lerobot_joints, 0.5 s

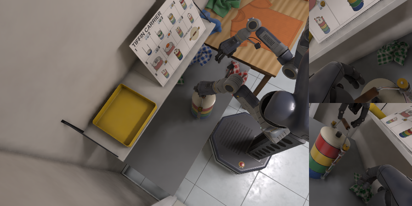R joints -11 -3 27 103 48 -86 -73, 394 -143 263, 11 18 -98, 48 85 21, 59, tips 15 10 124, 24 84 125, 7 84 125, -10 40 66, -21 40 60. L joints 48 -18 -68 123 -34 -81 23, 374 115 316, 0 0 -100, -97 -25 0, 47, tips 15 -16 124, 24 -78 126, 6 -78 125, -10 -40 66, -21 -39 60. Torso joints 843. Base. Camera 207 579 1484, 29 -21 -93, -82 -55 -13
{"right_j1.pos": -11.3, "right_j2.pos": -2.5, "right_j3.pos": 27.0, "right_j4.pos": 103.3, "right_j5.pos": 48.4, "right_j6.pos": -86.3, "right_j7.pos": -72.5, "right_grip.pos": 61, "right_thumb_x.pos": 14.6, "right_thumb_y.pos": 9.8, "right_thumb_z.pos": 124.0, "right_index_x.pos": 24.1, "right_index_y.pos": 83.6, "right_index_z.pos": 125.1, "right_middle_x.pos": 6.6, "right_middle_y.pos": 83.8, "right_middle_z.pos": 125.0, "right_ring_x.pos": -9.9, "right_ring_y.pos": 40.3, "right_ring_z.pos": 65.9, "right_little_x.pos": -21.1, "right_little_y.pos": 39.5, "right_little_z.pos": 59.6, "left_j1.pos": 47.9, "left_j2.pos": -18.4, "left_j3.pos": -67.9, "left_j4.pos": 123.1, "left_j5.pos": -33.6, "left_j6.pos": -80.7, "left_j7.pos": 23.0, "left_grip.pos": 49, "left_thumb_x.pos": 14.9, "left_thumb_y.pos": -15.8, "left_thumb_z.pos": 124.3, "left_index_x.pos": 23.7, "left_index_y.pos": -77.9, "left_index_z.pos": 125.7, "left_middle_x.pos": 5.9, "left_middle_y.pos": -77.7, "left_middle_z.pos": 125.3, "left_ring_x.pos": -10.1, "left_ring_y.pos": -39.9, "left_ring_z.pos": 65.9, "left_little_x.pos": -21.2, "left_little_y.pos": -38.9, "left_little_z.pos": 59.8, "t1.pos": 842.7, "forward.pos": 0.0, "left.pos": 0.0, "turn_left.pos": 0.0}

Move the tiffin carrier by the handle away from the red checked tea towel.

{"right_j1.pos": -11.3, "right_j2.pos": -2.4, "right_j3.pos": 27.0, "right_j4.pos": 103.2, "right_j5.pos": 48.4, "right_j6.pos": -86.3, "right_j7.pos": -72.5, "right_grip.pos": 61, "right_thumb_x.pos": 14.8, "right_thumb_y.pos": 10.2, "right_thumb_z.pos": 123.9, "right_index_x.pos": 24.0, "right_index_y.pos": 83.1, "right_index_z.pos": 125.1, "right_middle_x.pos": 6.6, "right_middle_y.pos": 83.2, "right_middle_z.pos": 125.1, "right_ring_x.pos": -9.9, "right_ring_y.pos": 40.0, "right_ring_z.pos": 65.3, "right_little_x.pos": -20.9, "right_little_y.pos": 39.6, "right_little_z.pos": 59.8, "left_j1.pos": 43.1, "left_j2.pos": -23.0, "left_j3.pos": -58.9, "left_j4.pos": 118.3, "left_j5.pos": -34.5, "left_j6.pos": -70.7, "left_j7.pos": 22.9, "left_grip.pos": 43, "left_thumb_x.pos": 14.9, "left_thumb_y.pos": -17.4, "left_thumb_z.pos": 124.3, "left_index_x.pos": 23.6, "left_index_y.pos": -76.3, "left_index_z.pos": 125.7, "left_middle_x.pos": 5.9, "left_middle_y.pos": -76.0, "left_middle_z.pos": 125.3, "left_ring_x.pos": -10.1, "left_ring_y.pos": -40.5, "left_ring_z.pos": 65.4, "left_little_x.pos": -21.2, "left_little_y.pos": -38.9, "left_little_z.pos": 58.8, "t1.pos": 842.7, "forward.pos": 0.0, "left.pos": 0.0, "turn_left.pos": 0.0}
